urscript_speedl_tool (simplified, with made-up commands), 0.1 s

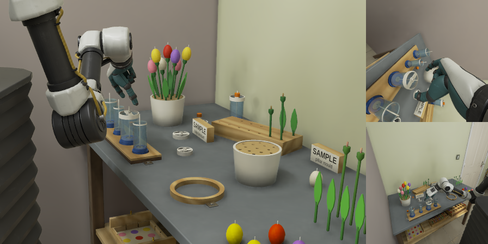R -150 367 1489, 41 87 27, -52 -2 86, 45, tips 22 4 125, 21 90 126, 6 37 70, -10 35 64, -20 35 58. Base. Camera 523, 0 29 96, 100 -1 0

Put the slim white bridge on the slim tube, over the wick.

speedl(in_tool([-0.068, -0.083, 0.019, -0.10, 0.34, -0.30]), a=5)
rq_move(96)
set_thumb([0.000, 0.000, 0.000])
set_index([0.000, 0.000, 0.000])
set_middle([0.010, 0.160, 0.085])
set_ring([0.000, 0.000, 0.000])
set_little([0.000, 0.000, 0.000])
set_base([0.000, 0.000, 0.00])
